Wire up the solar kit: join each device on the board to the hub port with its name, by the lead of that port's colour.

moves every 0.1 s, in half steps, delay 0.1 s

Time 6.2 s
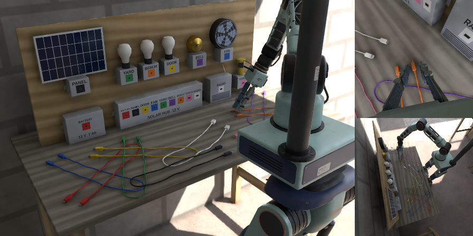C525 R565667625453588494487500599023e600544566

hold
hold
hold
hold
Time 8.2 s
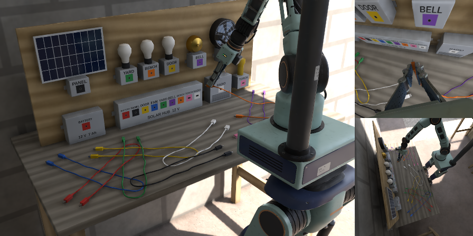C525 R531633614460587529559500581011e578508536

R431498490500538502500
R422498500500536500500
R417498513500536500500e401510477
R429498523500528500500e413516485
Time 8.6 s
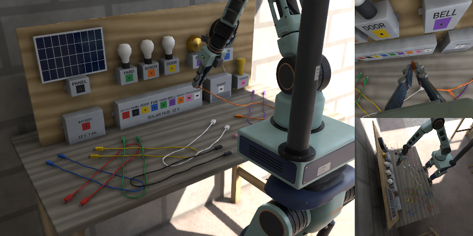C525 R515632614469587539579500561011e561508531

R448498525502518500500e433518491
R471498516e464512495
R489500504500502502500
hold
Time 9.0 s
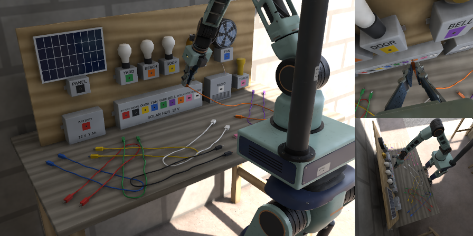C525 R507632617473586542583500555011e552511529

hold
R498500500500500500500
hold
hold
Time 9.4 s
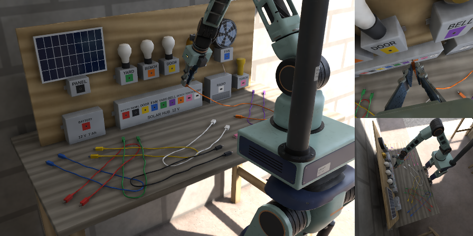C525 R507632618472586542584500555011e552511529

hold
R500524500
R500550502
R501566504
R500568502
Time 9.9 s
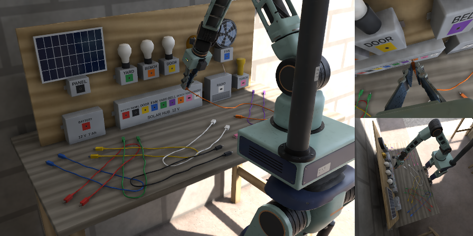C525 R507639618472586542584500555011e553515536

R500564502500502500500
R498552502
R497532505
R497514507
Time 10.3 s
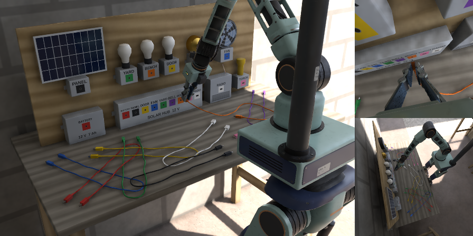C525 R507651618473586542584500554011e553520543

R497506507
R494502509
R491500514
R491498514
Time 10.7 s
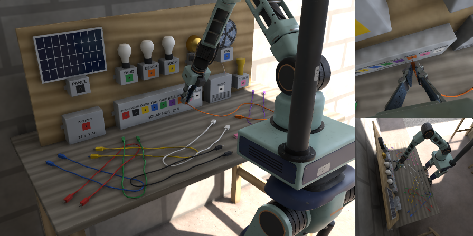C525 R506653621473586542584500554011e552523545

R491500514
R488500519
R486500519
R486500521
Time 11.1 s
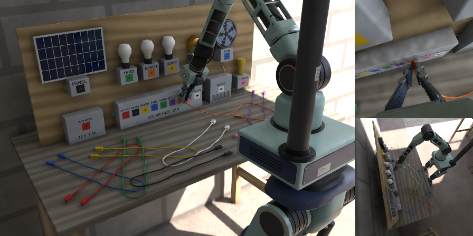C525 R505653623473587542584500554011e549524545

R488500519
hold
hold
R493500507
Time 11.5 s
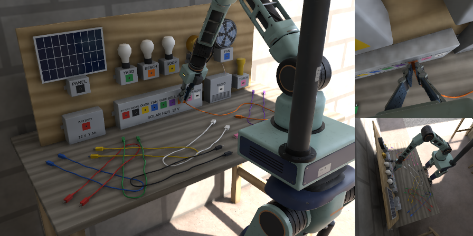C525 R505653623474588541584500554011e547524544

R500500500504498501521
R500500498
R500500498502500502500
hold
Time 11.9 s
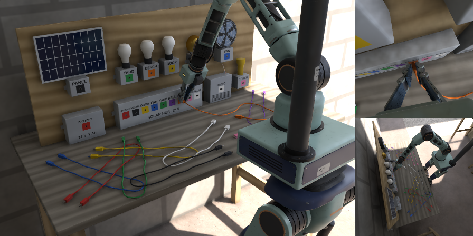C525 R504653623473587542584500555026e549524545

hold
hold
hold
hold
R511480485
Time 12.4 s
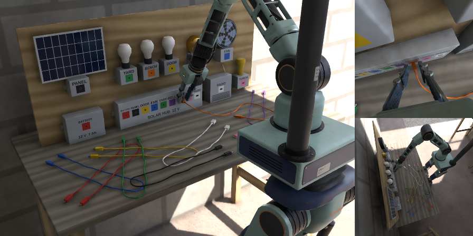C525 R504653623473586542584500554032e550524545

R524460467500504500500
R541454451500520500500
R554466444500536500500
R559488447498550498500
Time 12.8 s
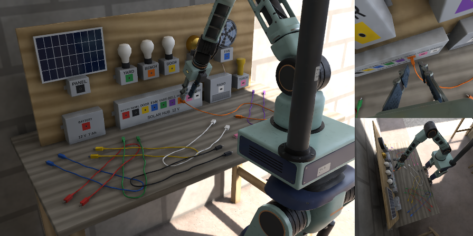C525 R511645615477586545589500546032e550514533

R560506455498558498500
R559514459500562498500
R565518458500564498500
R563524457500564498500
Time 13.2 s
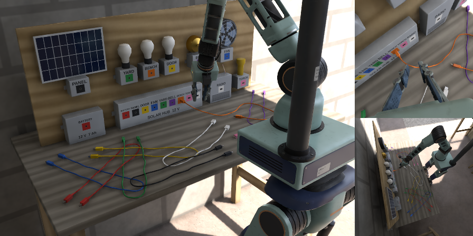C525 R524646605497587550600500505032e530516515

R561532459500564498500
R549530468502554498500
R536526476502540498500
R522518485502522498500
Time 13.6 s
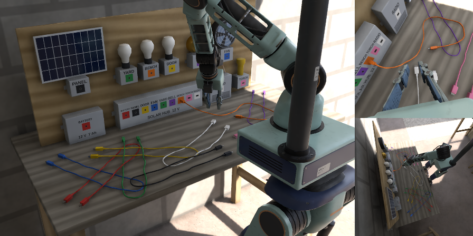C525 R536652597518587546593500463032e510532501

R509508494500508498500
hold
hold
hold
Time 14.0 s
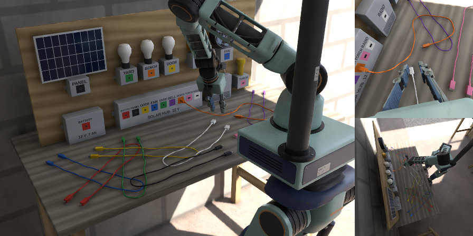C525 R538654596522587545590500457032e508535500

hold
hold
R486526501502502500500
R472550504504504499500
R474556503
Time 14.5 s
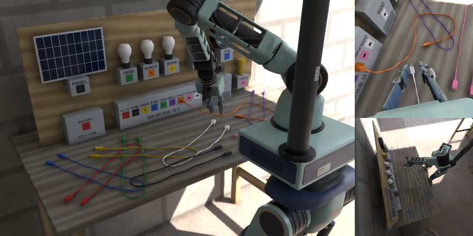C525 R535659596523586546590500456032e505540500

R486546501502500500500
R496530501
R496518501
hold
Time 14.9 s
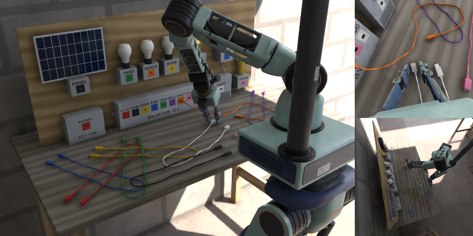C525 R533667596523586546590500456032e503545503

hold
hold
R502500500500500500468
hold
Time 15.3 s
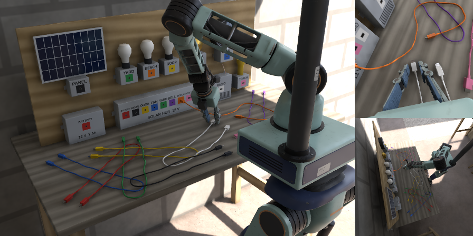C525 R533667596523586546590500456032e503545503

R500500500
hold
hold
R500500500
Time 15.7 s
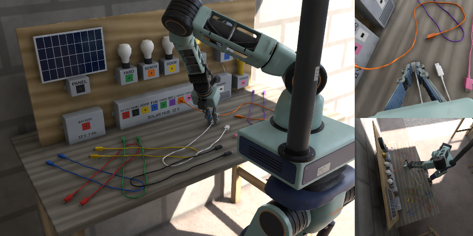C525 R533667596523586547590500456015e503545503

hold
hold
R500480500
R500458500
R500448498
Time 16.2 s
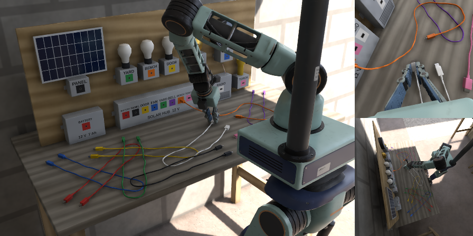C525 R533664596523586547590500456015e504543500

R500448500
R500448500
R502446502
R499444504500492500500
